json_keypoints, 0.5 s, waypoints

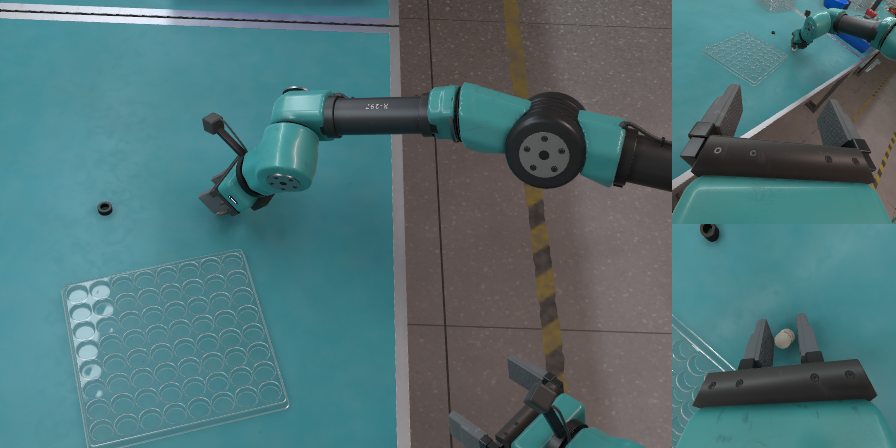R 959 -67 38, 66 -4 -75, -7 -100 0, 30. L 439 253 254, 89 -39 -22, -39 -92 6, 94. Camera 384 959 1379, 22 -60 -77, -92 -38 4
{"right": {"points": [879.9, -61.4, 128.4, 960.7, -41.7, 38.3, 957.4, -91.8, 38.4]}, "left": {"points": [332.1, 300.0, 280.5, 417.4, 200.9, 256.9, 461.3, 305.9, 250.2]}}

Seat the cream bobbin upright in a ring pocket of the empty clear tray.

{"right": {"points": [880.4, -60.9, 135.8, 960.5, -50.2, 45.7, 958.4, -82.5, 45.9]}}
